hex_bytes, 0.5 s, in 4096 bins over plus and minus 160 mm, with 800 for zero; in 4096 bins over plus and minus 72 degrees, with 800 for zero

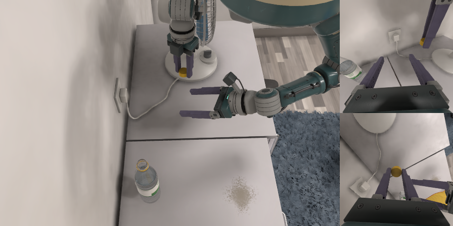R 2 729 672, 0 100 0, 81 0 -59, 30. L 15 746 563, -84 41 35, 38 0 93, 74. Camera 1813, -5 82 58, 100 6 0

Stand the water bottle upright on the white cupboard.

80080668B8097F27ACFFF61D2658DD9EC7ED717000
